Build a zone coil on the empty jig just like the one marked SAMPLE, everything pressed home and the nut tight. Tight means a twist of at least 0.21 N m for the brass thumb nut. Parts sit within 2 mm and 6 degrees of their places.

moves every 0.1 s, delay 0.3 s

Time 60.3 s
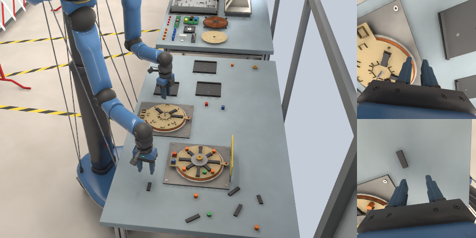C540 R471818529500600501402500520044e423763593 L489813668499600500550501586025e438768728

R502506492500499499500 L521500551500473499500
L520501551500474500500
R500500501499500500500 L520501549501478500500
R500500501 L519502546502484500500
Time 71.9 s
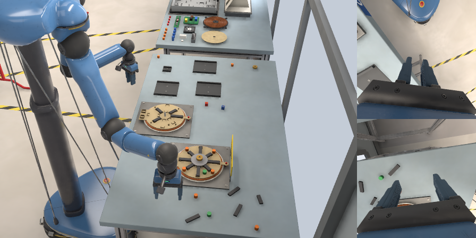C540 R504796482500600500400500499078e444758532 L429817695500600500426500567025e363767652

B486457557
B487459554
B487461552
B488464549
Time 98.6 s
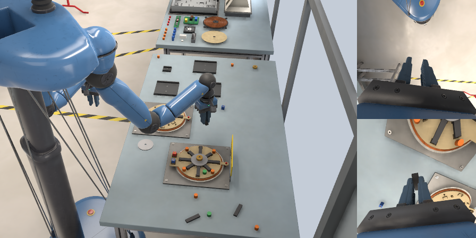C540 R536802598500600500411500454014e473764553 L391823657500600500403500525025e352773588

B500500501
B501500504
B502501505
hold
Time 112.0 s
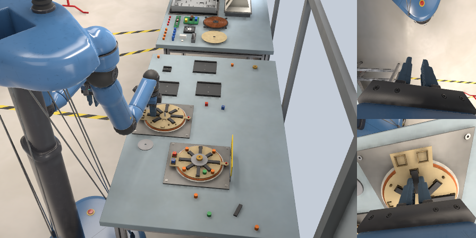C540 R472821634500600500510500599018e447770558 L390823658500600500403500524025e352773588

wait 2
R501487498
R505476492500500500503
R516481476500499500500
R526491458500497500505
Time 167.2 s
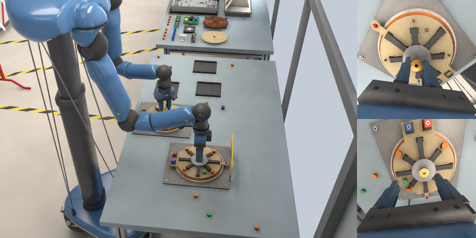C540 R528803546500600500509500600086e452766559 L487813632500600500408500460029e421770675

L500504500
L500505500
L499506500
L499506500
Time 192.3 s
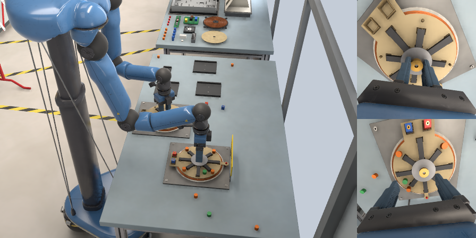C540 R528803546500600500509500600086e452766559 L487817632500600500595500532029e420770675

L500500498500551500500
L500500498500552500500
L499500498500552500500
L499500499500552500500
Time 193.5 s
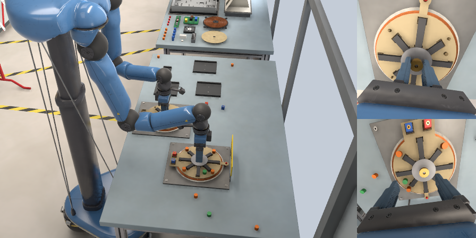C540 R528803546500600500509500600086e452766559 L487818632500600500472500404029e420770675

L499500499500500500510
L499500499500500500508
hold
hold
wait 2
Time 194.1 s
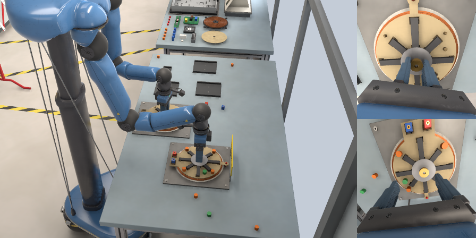C540 R528803546500600500509500600086e452766559 L487818632500600500467500406030e420770675

L500500501500496500500
L500500501500478500500
L500500500500459500500
L500500500500450500500
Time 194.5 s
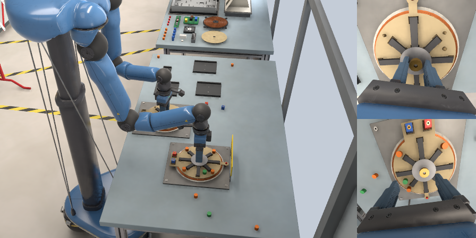C540 R528803546500600500509500600086e452766559 L487818632500600500468500405037e420770675

L500500500500449500500
L500499500500449500500
L500499500500449500500
L500500500500448500500
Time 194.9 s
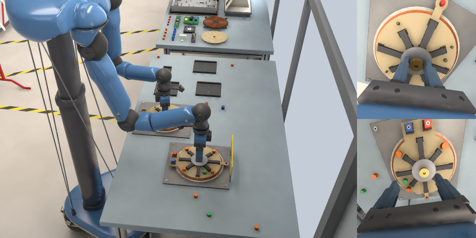C540 R528803546500600500509500600086e452766559 L487818632500600500528500404037e420770675

L500500500500448500500
L499500500500449501500
L499500500500449501500
L500500500500449500500
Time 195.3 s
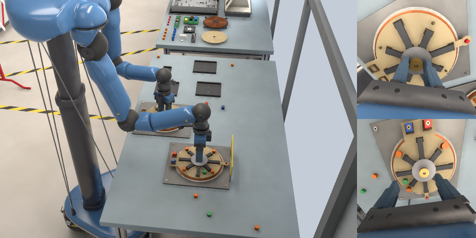C540 R528803546500600500509500600086e452766559 L487818632500600500588499452037e420770675

L500500500500449500500
L500499500500448500500
L500499500500448500500
L500500500500449500500
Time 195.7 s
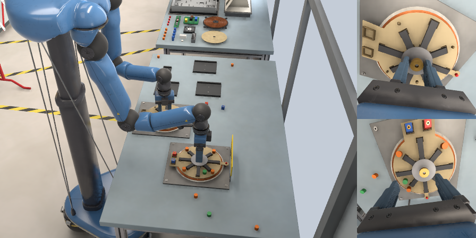C540 R528803546500600500509500600086e452766559 L487818632500600500596500528037e420770675

L500500500500449500500
L500500500500449500500
L500500500500449500500
L500500500500448500500
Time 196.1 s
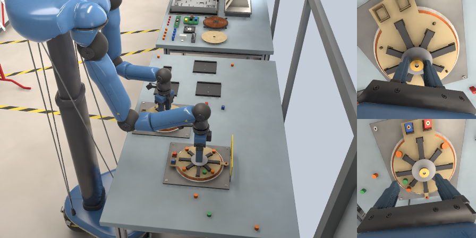C540 R528803546500600500509500600086e452766559 L487818632500600500548500588037e420770675

L500499500500449500500
L500499500500449500500
L500500500500449500500
L500500500500449500500
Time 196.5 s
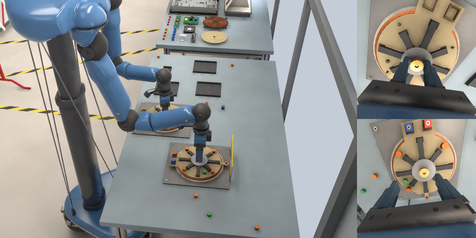C540 R528803546500600500509500600086e452766559 L487818632500600500463500593037e420770675

L500500500500448500500
L500500500500448500500
L500500500500449500500
L500499500500449499500
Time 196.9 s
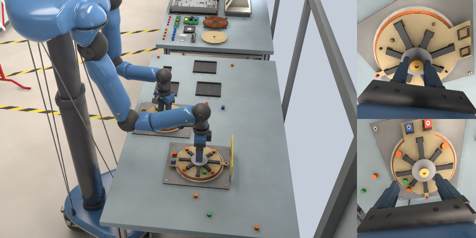C540 R528803546500600500509500600086e452766559 L487818632500600500412500548037e421770675

L499499500500452499500
L499500500500470500500
hold
hold
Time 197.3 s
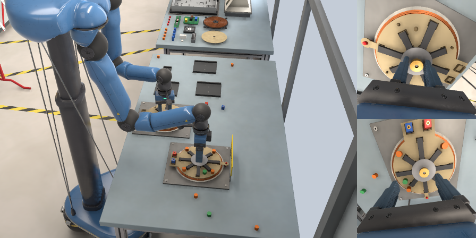C540 R528803546500600500509500600086e452766559 L487818632500600500407500464037e420770675

L500500500500500500463
hold
hold
hold
hold
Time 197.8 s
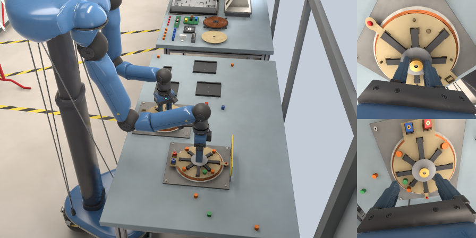C540 R528803546500600500509500600086e452766559 L487818632500600500410500456037e420770675

hold
L499499500500504500500
L499499500500522500500
L500499500500541500500
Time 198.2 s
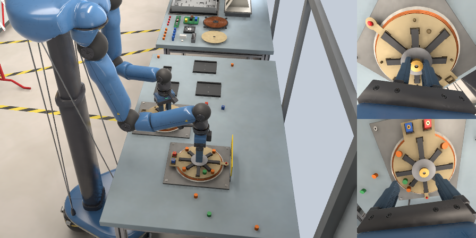C540 R528803546500600500509500600086e452766559 L487818632500600500410500456029e420770675

L500499500500549500500
L500499500500551500500
L500499500500551500500
L500499500500551500500
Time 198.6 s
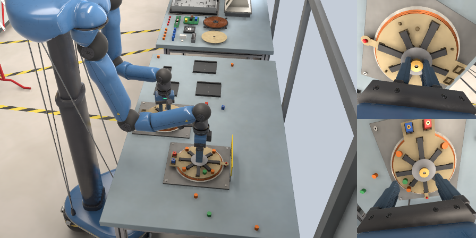C540 R528803546500600500509500600086e452766559 L487818632500600500401500516029e420770675

L500499500500551500500
L500499499500551500500
L500499499500551500500
L500499499500551500500
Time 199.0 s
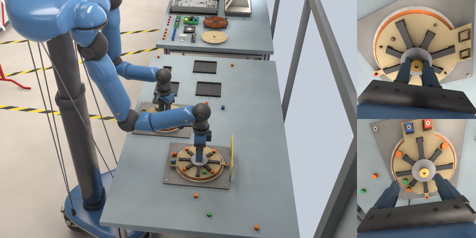C540 R528803546500600500509500600086e452766559 L487818632500600500433500575029e420770675

L500499499500551500500
L500499499500551500500
L500499499500551500500
L500499499500551500500
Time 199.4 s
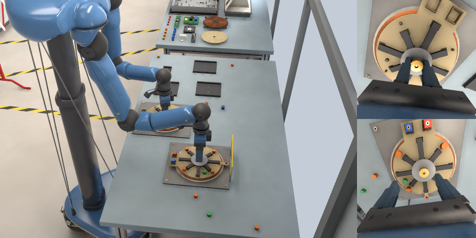C540 R528803546500600500509500600086e452766559 L487818632500600500505500600029e420770675

L500499499500551500500
L500499499500551500500
L500499499500551500500
L500499499500551500500
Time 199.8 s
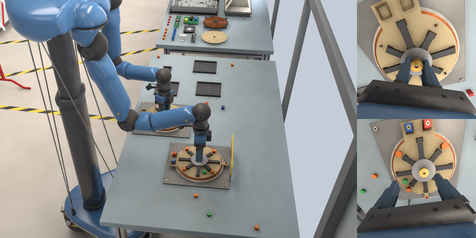C540 R528803546500600500509500600086e452766559 L487818632500600500574500568029e420770675

L500499498500551500500
L500499498500551500500
L500499498500552500500
L500499498500551500500
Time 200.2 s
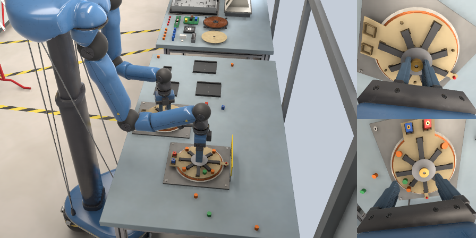C540 R528803546500600500509500600086e452766559 L487818632500600500600500497029e420770675

L500499499500542500500
L500500500500533500500
L501500500500528500500
L501500500500526500500
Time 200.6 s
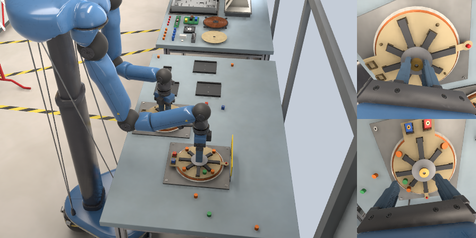C540 R527803546500600500509500600086e452766559 L487818632500600500573500432028e420770675

L501500500500516500500
L501500500500506499500
hold
hold
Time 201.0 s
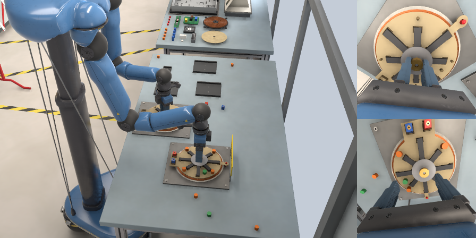C540 R527803546500600500509500600086e452766559 L487818632500600500546500411027e420770675

L501500500500509500500
L501500500500515500500
L501500499500517500500
L501500499500517500500
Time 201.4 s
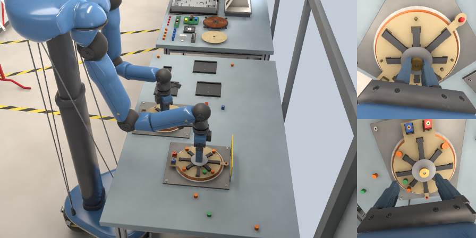C540 R527803546500600500509500600086e452766559 L487818632500600500542500409027e420770675

L501500499500512500500
hold
hold
L501500499500509500500
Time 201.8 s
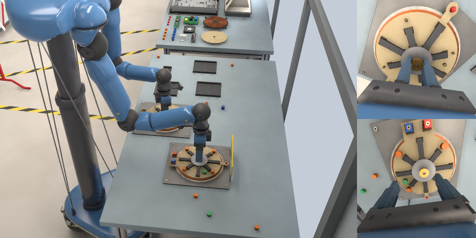C540 R528803546500600500509500600086e452766559 L487818632500600500524500403027e420770675

L501500499500516500500
L501500499500519500500
L500500499499518500500
L500500499499512500500
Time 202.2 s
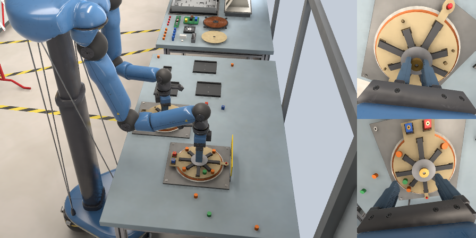C540 R527803546500600500509500600086e452766559 L487818632500600501513501401027e420770675

hold
hold
L500500499500502500512
hold
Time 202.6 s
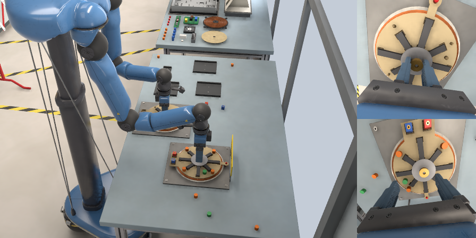C540 R528803546500600500509500600086e452766559 L487818632500600500497500400028e420770675

hold
hold
hold
hold
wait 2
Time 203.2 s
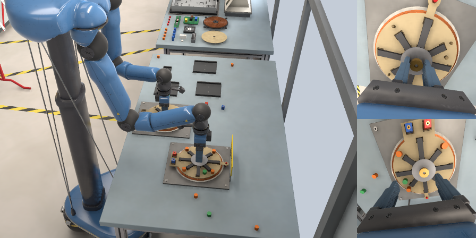C540 R528803546500600500509500600086e452766559 L487818632500600500496500400040e420770675

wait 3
L499500501
hold
hold
L500499500
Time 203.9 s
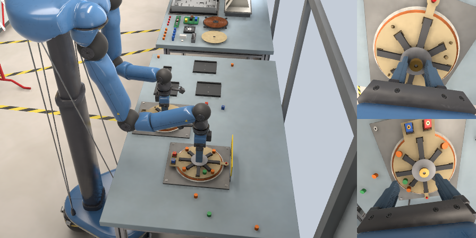C540 R528803546500600500509500600086e452766559 L487818632500600500496500400040e420770675

L500497500
L500487500
L500478504500499500500
L502479522500497500500
L504487542500495500500
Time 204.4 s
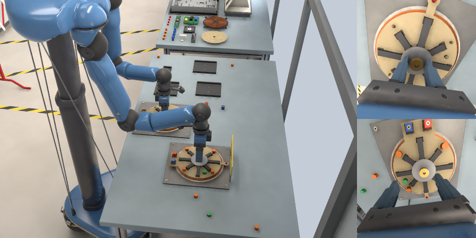C540 R528803546500600500509500600086e452766559 L487817632500600500496500400040e420770675

L505495554500492500500
L506501558501488500500
L506504559501484500500
L506504559501480500500
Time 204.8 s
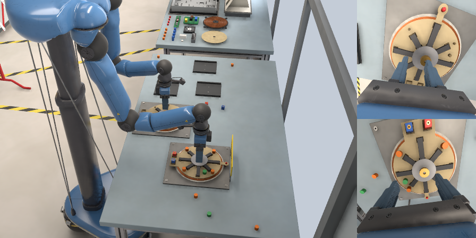C540 R528803546500600500509500600086e452766559 L488809645500600499502499400040e415769675

L506504558501478500500
L506504558501478500497
L506504559501478500500
L506503559501478500500
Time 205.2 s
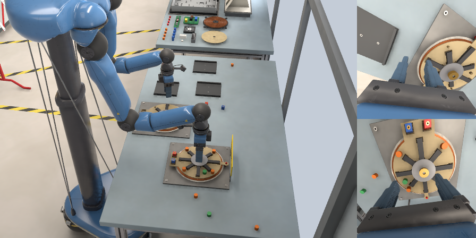C540 R528803546500600500509500600086e452766559 L490810670500600499528499404040e413769671

L505503560502479500500
L504504560502478500500
L498504559501478500500
L491503558501478500500
